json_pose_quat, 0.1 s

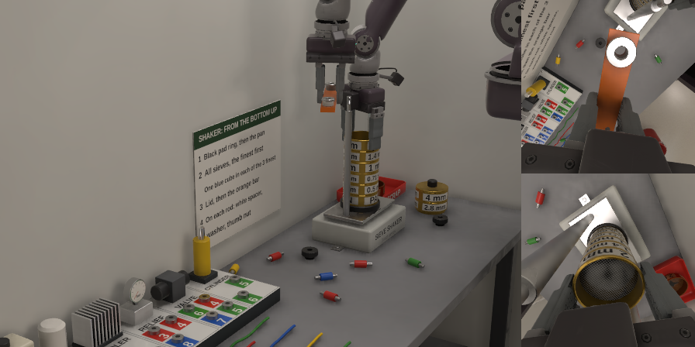R 457 14 230, 0 0 -100, 93 -38 0, 79. L 439 204 370, 1 0 -100, -90 -43 -1, 27. Base. Camera -358 1722 776, 51 -80 -32, -85 -53 -1
{"right": {"position": [0.457, 0.014, 0.230], "rotation": [0.000, -0.830, -0.558, -0.002], "gripper": 0.079}, "left": {"position": [0.439, 0.204, 0.370], "rotation": [0.002, -0.844, 0.536, -0.003], "gripper": 0.027}, "base": [0.000, 0.000, 0.000]}

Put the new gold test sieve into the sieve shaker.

{"right": {"position": [0.456, 0.014, 0.230], "rotation": [0.001, -0.830, -0.558, -0.002], "gripper": 0.094}, "left": {"position": [0.438, 0.204, 0.370], "gripper": 0.019}}
